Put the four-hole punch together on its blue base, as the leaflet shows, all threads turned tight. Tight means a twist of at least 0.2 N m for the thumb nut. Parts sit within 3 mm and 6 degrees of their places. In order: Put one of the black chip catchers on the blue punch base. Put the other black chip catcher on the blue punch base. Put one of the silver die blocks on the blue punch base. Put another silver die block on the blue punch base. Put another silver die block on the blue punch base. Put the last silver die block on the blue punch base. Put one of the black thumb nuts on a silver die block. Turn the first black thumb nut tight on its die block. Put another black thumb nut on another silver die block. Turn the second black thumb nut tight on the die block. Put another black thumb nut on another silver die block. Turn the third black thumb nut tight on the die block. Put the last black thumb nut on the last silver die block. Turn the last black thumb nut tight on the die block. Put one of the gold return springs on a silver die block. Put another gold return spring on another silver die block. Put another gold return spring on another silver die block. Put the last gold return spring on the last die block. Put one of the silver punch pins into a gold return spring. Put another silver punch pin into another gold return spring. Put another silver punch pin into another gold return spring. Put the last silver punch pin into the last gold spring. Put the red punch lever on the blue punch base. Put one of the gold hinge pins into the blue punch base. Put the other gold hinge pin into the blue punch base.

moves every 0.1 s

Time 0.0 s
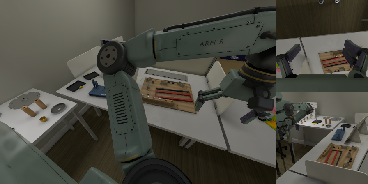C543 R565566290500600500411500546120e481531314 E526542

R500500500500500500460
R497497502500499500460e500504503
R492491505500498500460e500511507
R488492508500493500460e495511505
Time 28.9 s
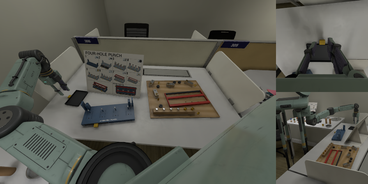C548 R366618356500600500517500599034e404568274 E472548

hold
hold
R498511501
R497521502500501500500
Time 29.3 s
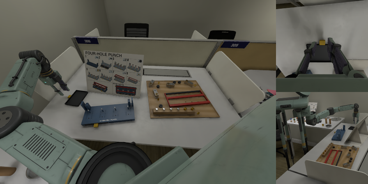C548 R366619356500600501517500599034e404568274 E472548

R497528502
R498525501
R501519500
R503512500
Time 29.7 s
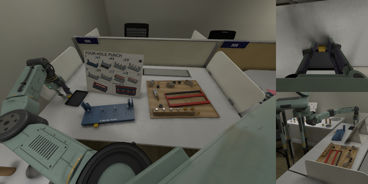C548 R365629357500600500518500598034e403574275 E472548

R503506500
hold
R500500500
R500500500500500500480
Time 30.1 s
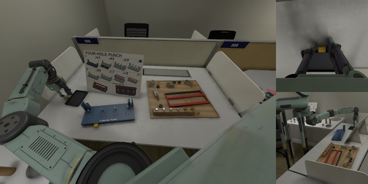C548 R366631357500600500517500598034e403575274 E472548

hold
hold
hold
hold
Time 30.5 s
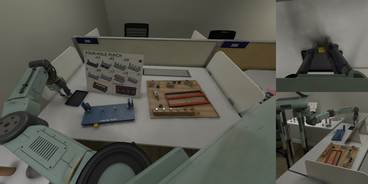C548 R366631357500600500517500598023e403575274 E472548

hold
hold
hold
R500489500
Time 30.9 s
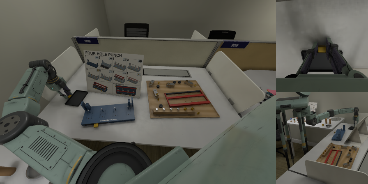C548 R366631357500600500517500598023e403575274 E472548

R500478500e501484502
R500465500
R500458500
R500454500
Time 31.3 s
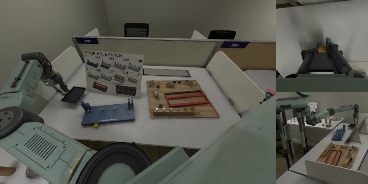C548 R366618357500600501518499598023e404568275 E472548

R500455500
R500463500
R500470501
R500480500
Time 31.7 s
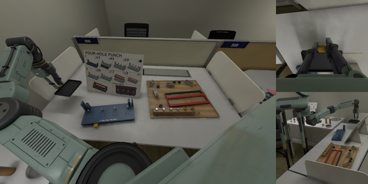C548 R366602357500600501518499598023e406561278 E472548

R500487500
R500494500
hold
hold
B499499500
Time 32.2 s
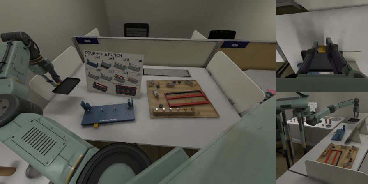C548 R366599357500600500517500598023e407559279 E472548

B497496500
B493490500
B488482500
B483474500
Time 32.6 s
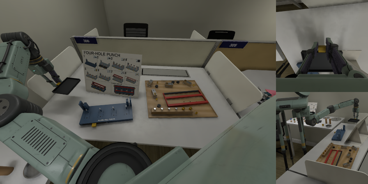C548 R366599357500600500517500598023e407559279 E472548

B479468500
B476463500
B474460500
B473459500
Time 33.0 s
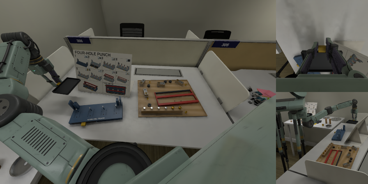C548 R366599357500600500517500598023e407559279 E472548

B473458500
B474460500
B476463500
B479468500
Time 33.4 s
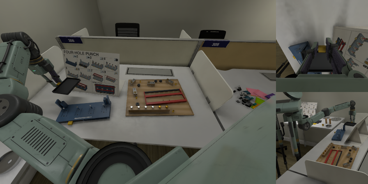C548 R366599357499600500517500598023e407559278 E472548

B483474500
B487480500
B491487500
hold
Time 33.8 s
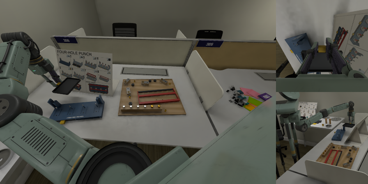C548 R366599357499600500517500598023e407559278 E472548

hold
hold
hold
hold
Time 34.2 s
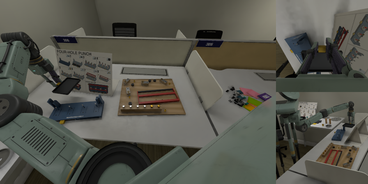C548 R366599357500600500517500598023e407559279 E472548

R505501492500497500500
R510503484500493500500
R514503479500487500500
R517502478500483499500
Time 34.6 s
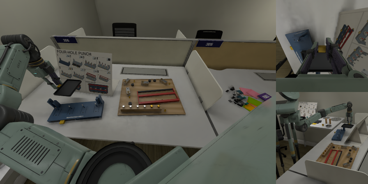C548 R369600352499600501508500600023e403560270 E472548

R519503475500481499500e490502467
R520504472500481499500e491503464
R520504470500480499500e493502463
R522505470500480498500e496495463
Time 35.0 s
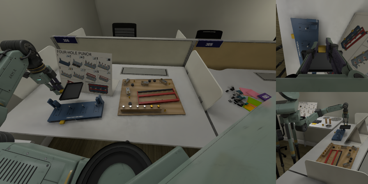C548 R377602341498600501481499598023e399562255 E472548

R522505470500480498500e499489463
R521504470499480499500e501490464
R521504469499480499500e501495466
R521505470500480499500e502498466
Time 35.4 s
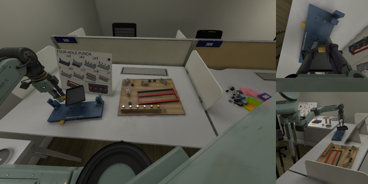C548 R386604328499600500454499589023e399558240 E472548

R521504470500480499500
R522504470500480499500
R521504471500481499500
R521505470500480499500e507496469
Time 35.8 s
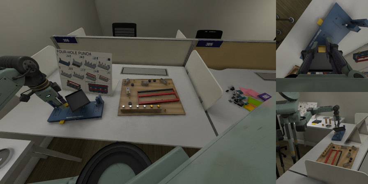C548 R395606316499600501431498573023e400558226 E472548

R522504469499480499500
R522504469499480499500
R521504470500480499500
R521505471500480499500e511498470
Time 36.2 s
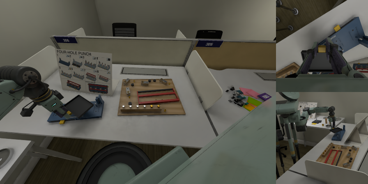C548 R403608303499600500414499551023e404557213 E472548

R522505470500480499500e514494470
R521504470500480499500
R521504470500480499500
R521504470500480499500
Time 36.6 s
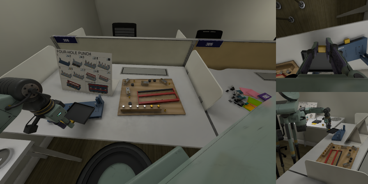C548 R412609291499600500403499524023e410555201 E472548

R521505471499481499500
R519506474500482499500e519494475
R517508477500483500500e518495477
R514511479500485500500
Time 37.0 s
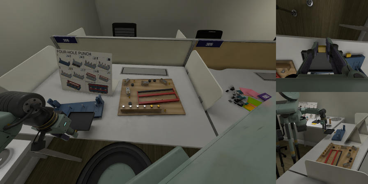C548 R420612280499600500400499498023e417554190 E472548

R510513486500491499500
R506515492
R502510497
hold
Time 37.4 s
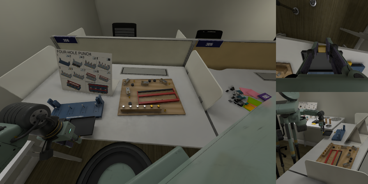C548 R423617276500600500401500490023e419557186 E472548

hold
hold
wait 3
R500512502500500501500
R500523503
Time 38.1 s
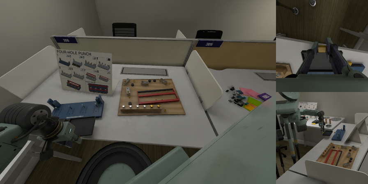C548 R422619276500600500401500490023e419557186 E472548

R499528505e493510505
R499524505e494507506
R499517507
R499508509
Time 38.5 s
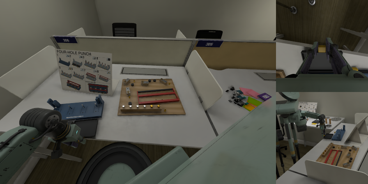C548 R422629278499600500401499490023e416561189 E472548

R499503511
R499500510
R499499506
hold
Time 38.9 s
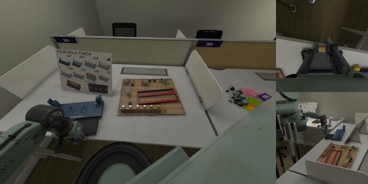C548 R422629282499600500401499490023e413561192 E472548

R500500500
hold
R500500502
R499500512
R497500524
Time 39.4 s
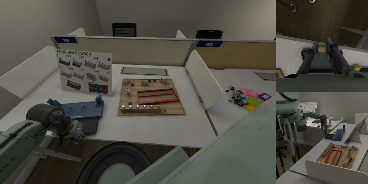C548 R422630284499600500401499490023e412561194 E472548

R496500533
R496500535e482497537
R497500532
R497500527
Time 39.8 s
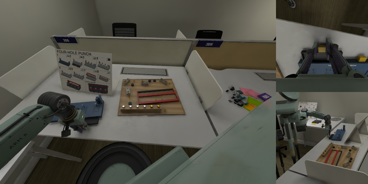C548 R420630297499600499401499490023e405560209 E472548

R498500521
R498500516
R499500512
R499500510
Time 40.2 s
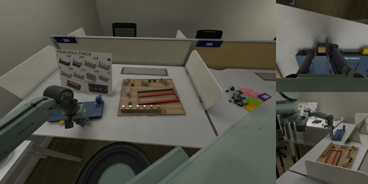C548 R419630305499600500401499490023e402561217 E472548

hold
R499499502
hold
hold
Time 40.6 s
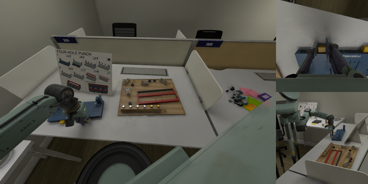C548 R419630306499600500401499490023e402561218 E472548

R500500500500500500510
hold
hold
hold
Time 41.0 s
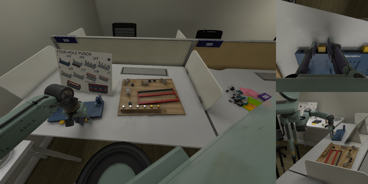C548 R419630306499600500401499490033e402561218 E472548

hold
hold
R501489497
R502476494e505486493
R506463500e505479499
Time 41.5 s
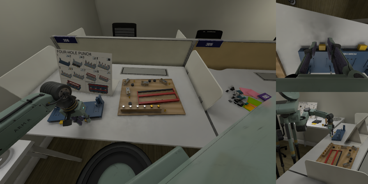C548 R420623305499600500401499490033e403559217 E472548

R511456510500500500503e503476511
R520459522e499478526
R527465530e498477538
R532475536500499500500e498480546
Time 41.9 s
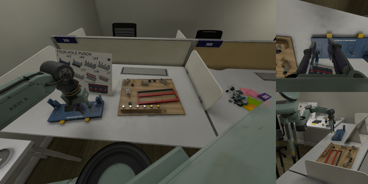C548 R429607314499600500401499490036e403549225 E472548

R535482539500498500500e498486549
R536488540500498499500e496501555
R538491541500498499500e498505557
R537495540e504499554
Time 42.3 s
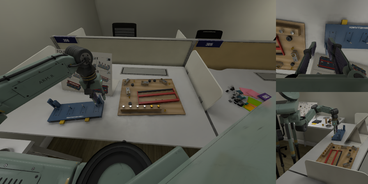C548 R444602330500600499401499487036e403547248 E472548

R537497541501499500500e510493553
R537499541501498500500e513496553
R537501541e512510555
R537503540501498500500e514513553
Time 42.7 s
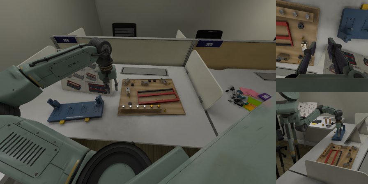C548 R459602347500600499401499485036e407546270 E472548

R537506541501498500500e519509551
R535512539e522505546
R534517538501499500500e523507543
R528525531e519510534
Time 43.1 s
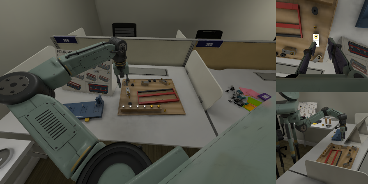C548 R474607363499600499402499482036e417550291 E472548

R519529522
R510528512
R503521505
R500511500
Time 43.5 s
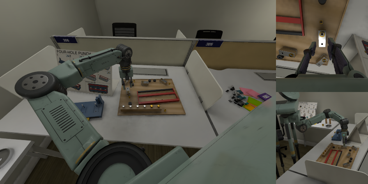C548 R478617367499600500402499482036e420555298 E472548

R499504499
hold
hold
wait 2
R500508500
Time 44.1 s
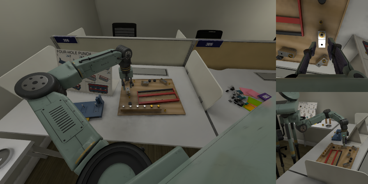C548 R478618367499600500402499482036e420555298 E472548

R500515501500500499500
R500520501
R499518500e499506501
R500515499
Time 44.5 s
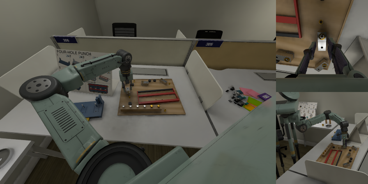C548 R478625367500600500402500482036e419559298 E472548

R500509500
R500504500
R500502500
hold
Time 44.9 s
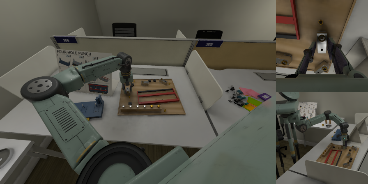C548 R478627367500600500402500482036e419560298 E472548

R500500500500500500481
hold
hold
hold
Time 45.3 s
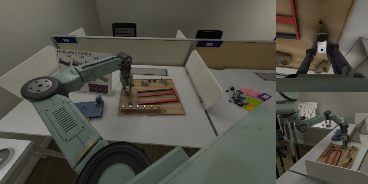C548 R478627367500600500402500482026e419560298 E472548

hold
hold
hold
hold
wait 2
